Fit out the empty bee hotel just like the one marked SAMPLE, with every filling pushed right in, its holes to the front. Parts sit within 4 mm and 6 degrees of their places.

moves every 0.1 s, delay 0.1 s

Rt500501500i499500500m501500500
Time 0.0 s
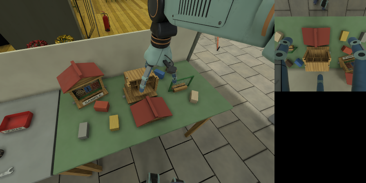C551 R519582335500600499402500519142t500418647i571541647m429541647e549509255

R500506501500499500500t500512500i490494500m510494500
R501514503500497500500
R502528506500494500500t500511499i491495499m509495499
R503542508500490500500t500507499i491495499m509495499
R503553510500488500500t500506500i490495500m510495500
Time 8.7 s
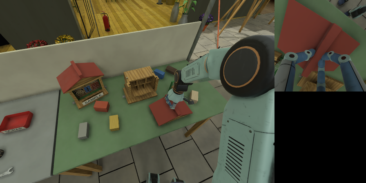C551 R557658349500600501406500465012t500478646i506508642m494507642e557531290

R500500499
hold
Rt500535477i498478491
R500500500t500528484i496484494m506483492
Rt500510496i498496499m502495498
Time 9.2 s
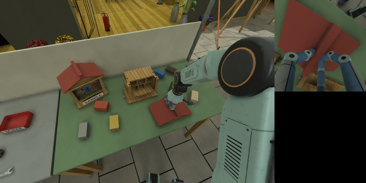C551 R557660349500600501406501465012t500478646i506508642m494507642e557532291

Rt500499500i501500500m499500500
Rt500497500i503501500m497501500
Rt500495500i505502500m495502500
Rt500483500i522510503m477510503
Rt500484500i528512504m472512503
R500500500t500492500i520508504m480508503
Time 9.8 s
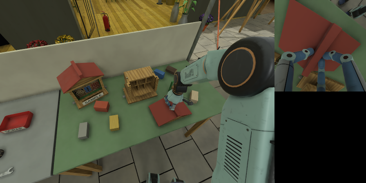C551 R557660349500600501406501465027t500470647i513511643m487511643e557532291

Ri509503502m492503502
Rm499500501
hold
Rt500501500
R500498500
R500489500
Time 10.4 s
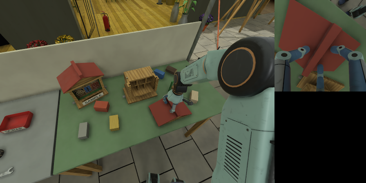C551 R557660349501600501406501465060t500462647i532519647m467519647e557532291

R502480499
R510475495499499501500
R522474489499499503500
R538475482498499504500
R551476476497498505500
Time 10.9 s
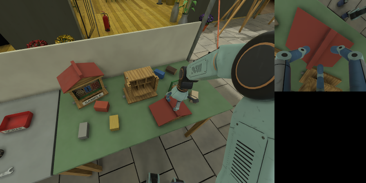C551 R562650347499600501407499464059t500462647i532519647m467519647e560526284

R556476473497497505500
R556476472497498505500
R557476472497498505500
R558476472497497505500
R557476472497497504500
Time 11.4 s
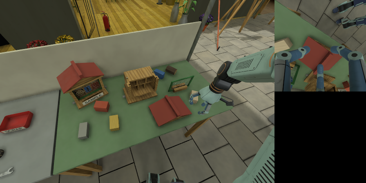C551 R591636332488599496409488461059t500462647i532519647m467519647e571519273

R556477473497498504500
R548480477497498504500
R540484481497498503500
R528489487497499502500
R517493491
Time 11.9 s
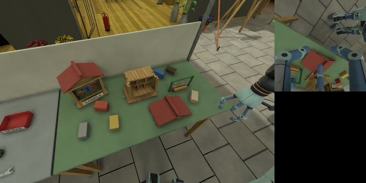C551 R618624319480598492412478458059t500462647i532519647m467519647e582519267

R508497496
hold
hold
hold
R500500500 B501499502
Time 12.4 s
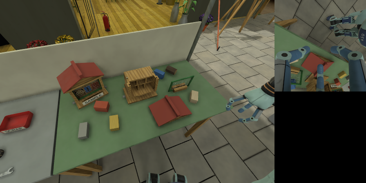C551 R623623317479597490412477458059t500462647i532519647m467519647e584520267

B504495508
B509489517
B515484526
B519479534
B523475540
